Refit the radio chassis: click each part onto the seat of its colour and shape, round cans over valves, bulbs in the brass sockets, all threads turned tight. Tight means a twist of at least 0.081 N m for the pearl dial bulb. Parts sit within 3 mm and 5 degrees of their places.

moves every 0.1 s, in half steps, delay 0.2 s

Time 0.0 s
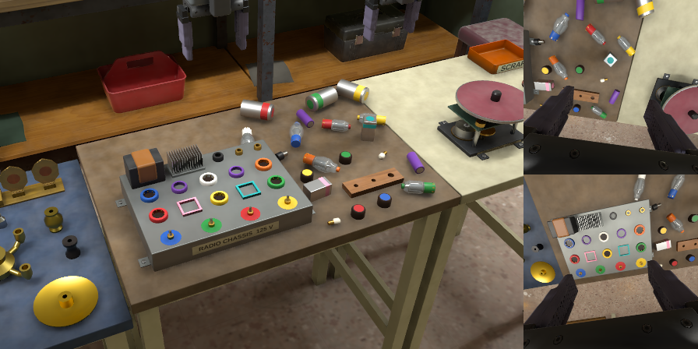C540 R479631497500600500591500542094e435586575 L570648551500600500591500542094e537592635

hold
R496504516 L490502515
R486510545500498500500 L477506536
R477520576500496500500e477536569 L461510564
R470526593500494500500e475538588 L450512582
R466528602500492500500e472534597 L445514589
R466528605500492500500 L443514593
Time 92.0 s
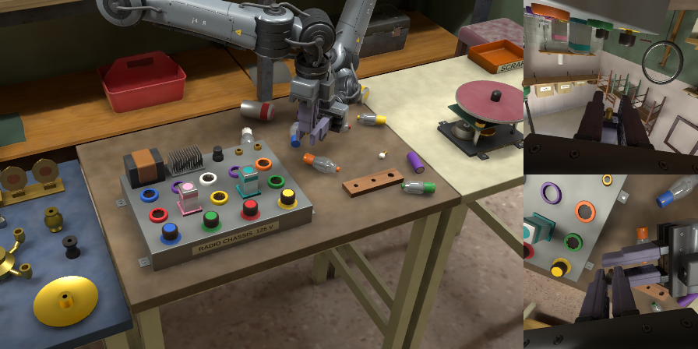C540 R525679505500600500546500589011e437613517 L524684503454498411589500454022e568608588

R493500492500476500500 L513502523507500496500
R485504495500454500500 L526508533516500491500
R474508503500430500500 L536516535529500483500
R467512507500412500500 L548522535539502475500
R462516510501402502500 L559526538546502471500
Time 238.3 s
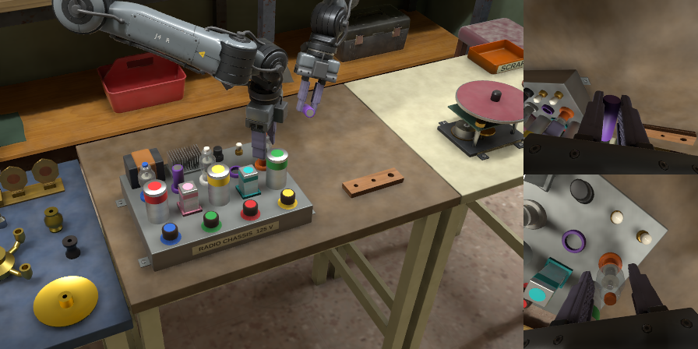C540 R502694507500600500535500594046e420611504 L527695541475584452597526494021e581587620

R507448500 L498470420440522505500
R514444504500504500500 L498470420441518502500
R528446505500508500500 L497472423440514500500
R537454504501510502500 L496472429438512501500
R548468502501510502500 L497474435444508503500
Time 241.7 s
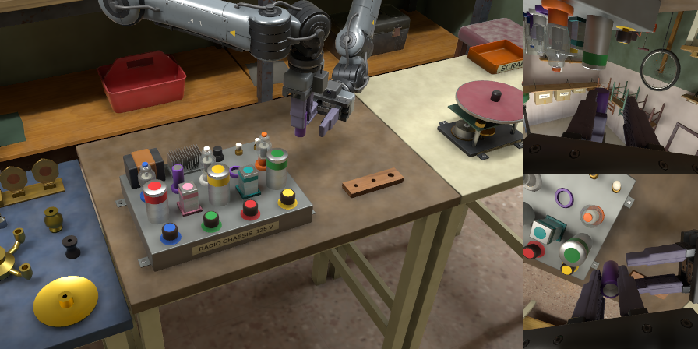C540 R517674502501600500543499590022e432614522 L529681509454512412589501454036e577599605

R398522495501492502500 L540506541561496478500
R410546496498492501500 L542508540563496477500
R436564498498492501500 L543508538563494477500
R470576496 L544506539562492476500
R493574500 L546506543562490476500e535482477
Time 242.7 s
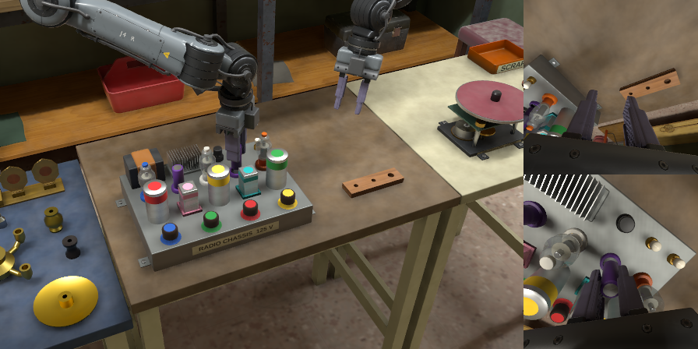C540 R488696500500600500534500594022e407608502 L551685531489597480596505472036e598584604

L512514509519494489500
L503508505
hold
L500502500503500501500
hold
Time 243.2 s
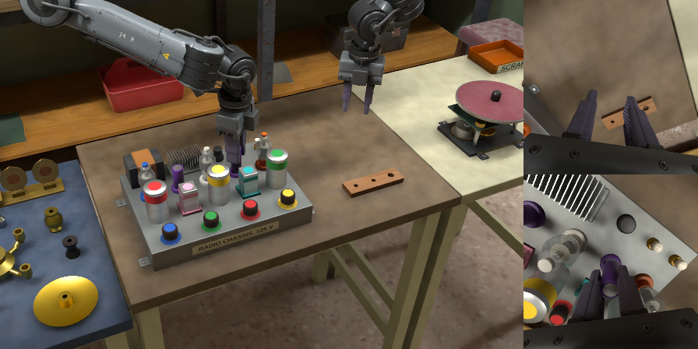C540 R488696500500600500534500594022e407608502 L555687535500600499597500477036e594590599

hold
hold
R500508500
R500514500
R502518499
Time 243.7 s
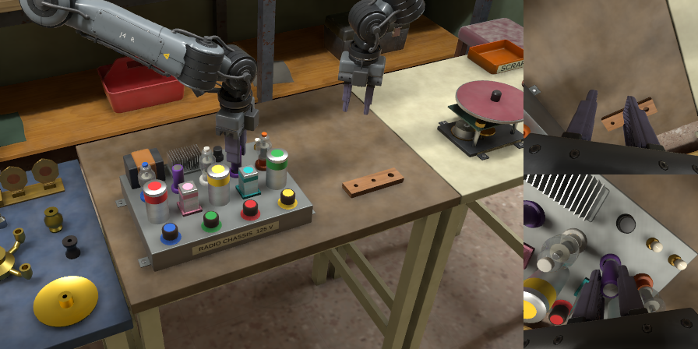C540 R488697500500600500534500594022e407608502 L555687535500600500597500477036e593591598

R502522499
R501518502
R501516502
hold
hold
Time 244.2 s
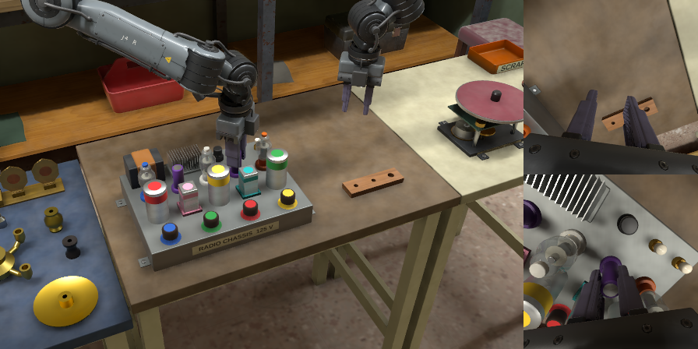C540 R488699500500600500534500594022e408608501 L555687535500600500597500477036e593591598

R500520500
R500524500
R500524500
hold
R500518500
R500510500
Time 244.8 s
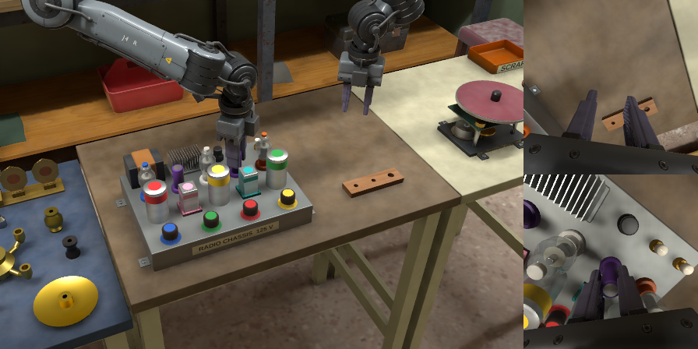C540 R488700500500600500534500594022e409608501 L555688535500600500597500477036e593591598

R500502500
R500494500
R500492500
hold
hold
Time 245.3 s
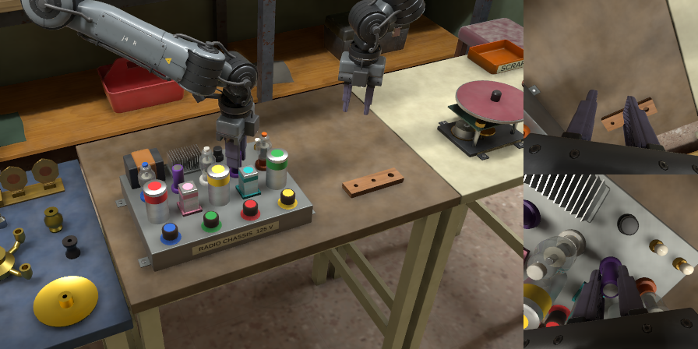C540 R488700500500600500534500594022e408609501 L555687535500600500597500478036e593591598

R500492500500500500513
hold
hold
hold
hold
hold
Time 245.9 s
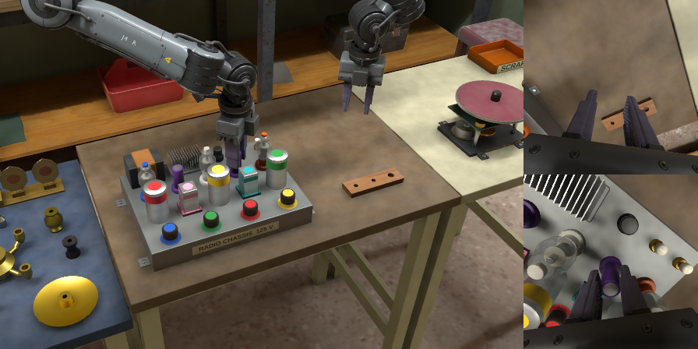C540 R488699500500600500534500594035e408608501 L555687535500600500597500477036e593591598

R496488500
R490460499
R485434497e481500539
R481418495502500499500e488506572
R483422494 L500500500
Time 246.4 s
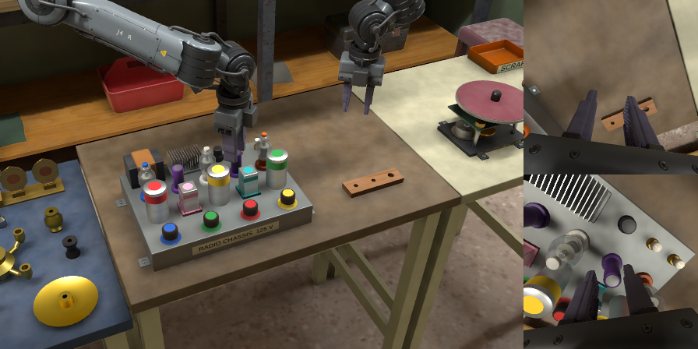C540 R486690500500600500534500594035e405608506 L555687535500600500597500477036e593591598

R484440496
R487462498499500503500
R495484499
hold
hold
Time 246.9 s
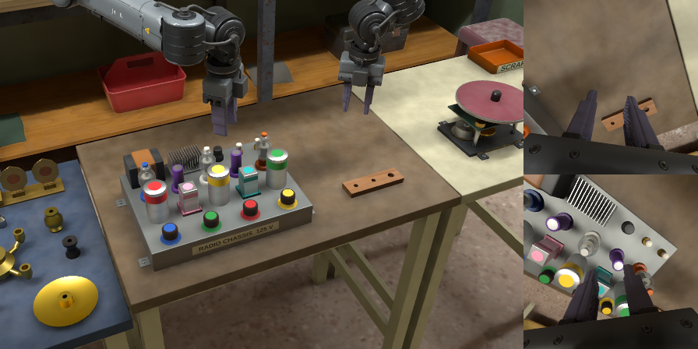C540 R482676499500600501534499594035e409610529 L555687535500600500597500477036e593591598

hold
hold
R500500500
hold
hold
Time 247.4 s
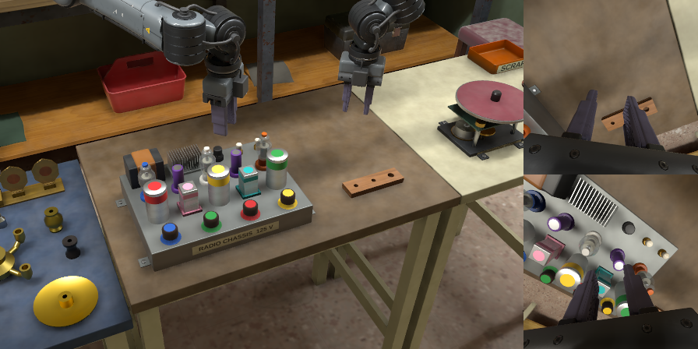C540 R482676499500600500534500594035e409610529 L555687535500600500597500477036e593591598

hold
hold
hold
hold
hold
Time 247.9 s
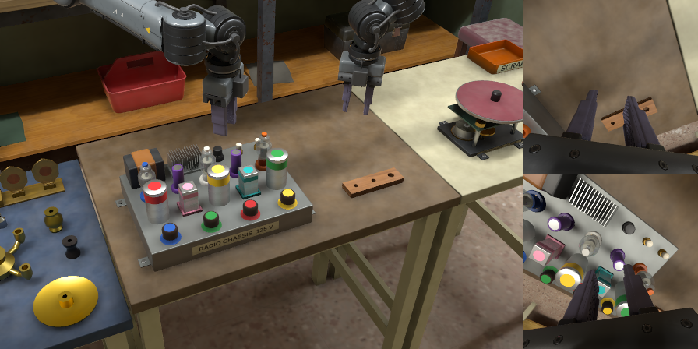C540 R482676499500600500534500594035e409610529 L555687535500600500597500477036e593591598

done
